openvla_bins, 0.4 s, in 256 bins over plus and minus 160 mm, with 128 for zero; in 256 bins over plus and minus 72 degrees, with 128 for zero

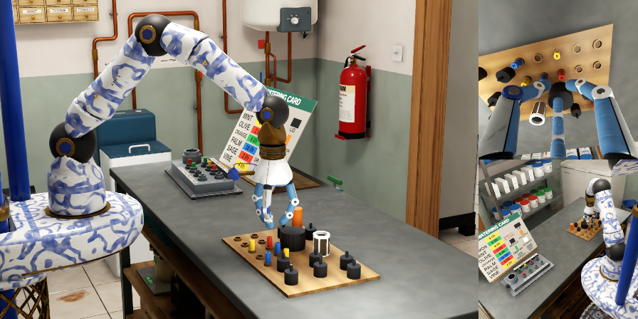R 77 137 1597, 1 97 26, 32 -25 91, 29, tips 0 -22 146, 20 11 146, -20 11 147. Base. Camera 620, -2 -97 -25

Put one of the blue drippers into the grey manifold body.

134 151 114 129 136 130 52 128 128 128 128 128 128 128 128 128 128 128 128
